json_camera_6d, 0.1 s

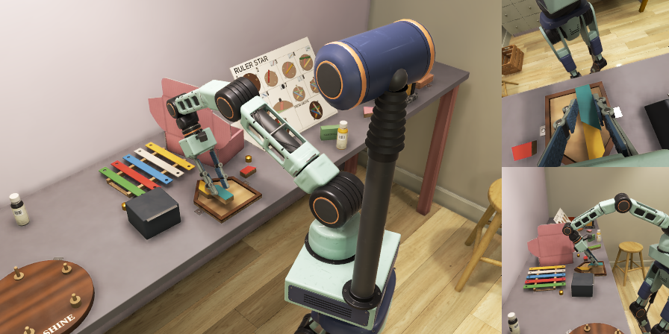R -103 59 1692, 42 90 13, -72 42 -56, 35. Base. Camera 1124, -2 -81 -59
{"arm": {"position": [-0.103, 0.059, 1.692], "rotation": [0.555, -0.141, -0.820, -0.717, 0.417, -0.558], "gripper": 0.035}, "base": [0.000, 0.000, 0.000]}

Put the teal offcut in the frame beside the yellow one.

{"arm": {"position": [-0.100, 0.064, 1.693], "rotation": [0.553, -0.140, -0.821, -0.718, 0.421, -0.555], "gripper": 0.000}, "base": [0.000, 0.000, 0.000]}
